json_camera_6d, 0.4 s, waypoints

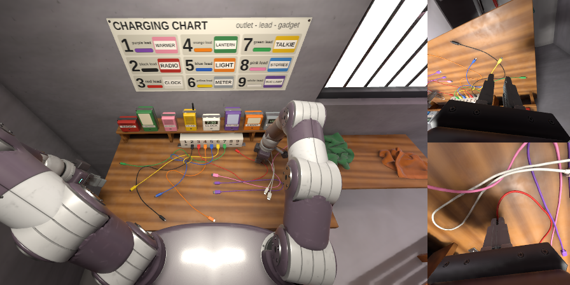R 229 92 907, -10 58 81, -33 75 -58, 3. L -419 140 640, 20 40 90, -87 -34 34, 23. Base. Head 0 52. Camera 1619, 0 -61 -79
{"right": {"position": [0.229, 0.092, 0.907], "rotation": [0.939, 0.324, -0.118, -0.330, 0.746, -0.578], "gripper": 0.003}, "left": {"position": [-0.419, 0.140, 0.640], "rotation": [-0.444, 0.852, -0.278, -0.874, -0.344, 0.343], "gripper": 0.023}, "base": [0.000, 0.000, 0.000], "head": [-0.002, 0.908]}

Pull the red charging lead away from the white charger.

{"right": {"position": [0.231, 0.119, 0.896], "rotation": [0.990, 0.136, 0.026, -0.092, 0.785, -0.613], "gripper": 0.000}, "left": {"position": [-0.420, 0.140, 0.640], "rotation": [-0.444, 0.852, -0.277, -0.874, -0.344, 0.343], "gripper": 0.023}, "base": [0.000, 0.000, 0.000], "head": [-0.002, 0.907]}
